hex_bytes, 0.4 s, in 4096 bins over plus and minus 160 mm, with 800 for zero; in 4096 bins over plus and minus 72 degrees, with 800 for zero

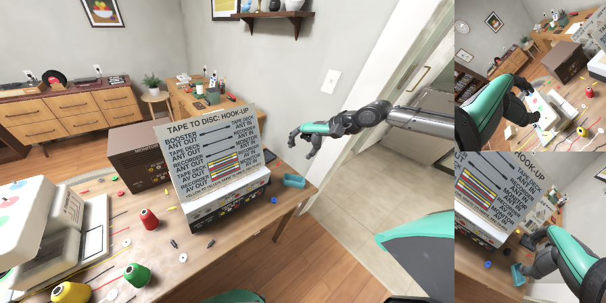R 266 345 416, -3 100 6, -55 -7 83, 54, tips 15 12 124, 24 81 125, 6 81 125, -10 40 66, -21 39 60. L -467 111 94, -3 99 13, 26 13 -96, 44, tips 15 -17 124, 24 -76 125, 6 -76 125, -10 -40 66, -22 -39 59. Base. Head -15 38. Camera 655, 1 65 76, 100 -1 0

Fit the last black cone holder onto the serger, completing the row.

7FC8338628008057F26FA8008008008008008008008008008008008008008008008008008008008008008A28008008008008008008008008008008008008008008008017FE800800800
